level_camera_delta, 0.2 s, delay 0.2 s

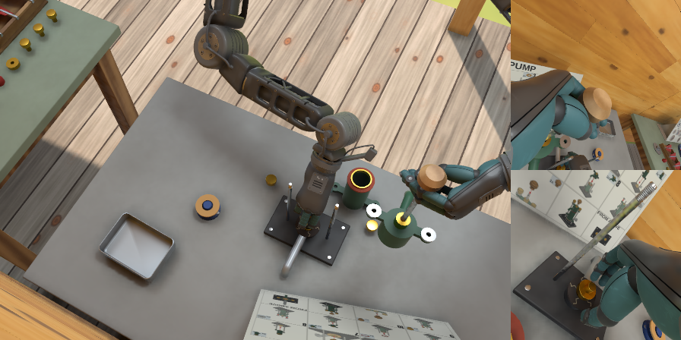R 101 1088 429, -10 100 3, -38 -1 -93, 46, tips 14 17 125, 23 77 125, 6 77 125, -10 40 66. L 225 740 349, -81 32 49, 45 -19 87, 0, tips 15 -53 119, 23 -48 123, 5 -37 118, -10 -43 56. Base. Camera 1174, -2 90 44, 100 3 0

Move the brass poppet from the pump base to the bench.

R496511487500500500501t500500500i500500500m500500500r500500500 L500498499499500499500t513469477i494522486m499507494r500500500 B500500500
